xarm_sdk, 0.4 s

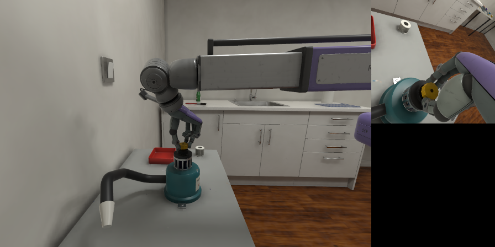R 671 51 166, 3 4 -100, -58 -82 -5, 23, tips 14 28 121, 24 66 122, 7 66 122, -8 31 75, -17 31 67. Base. Camera 549 565 361, 21 -95 -23, -98 -22 1
arm.set_servo_cartesian([670.6, 50.9, 166.4, -177.4, -0.1, -35.2])
arm.set_gripper_position(209)
arm.move_thumb(14.2, 28.3, 121.3)
arm.move_index(23.9, 66.3, 122.5)
arm.move_middle(6.5, 66.1, 122.2)
arm.move_ring(-8.4, 30.7, 75.1)
arm.move_little(-17.3, 31.3, 66.7)
base.move(0.0, 0.0, 0.0)

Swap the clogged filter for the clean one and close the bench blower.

arm.set_servo_cartesian([670.5, 50.6, 167.6, -177.0, 0.2, 11.3])
arm.set_gripper_position(70)
arm.move_thumb(17.1, 48.8, 113.9)
arm.move_index(22.4, 55.8, 120.0)
arm.move_middle(5.6, 56.9, 118.7)
arm.move_ring(-8.3, 29.1, 69.4)
arm.move_little(-15.7, 30.0, 60.5)
base.move(0.1, 0.0, 0.0)
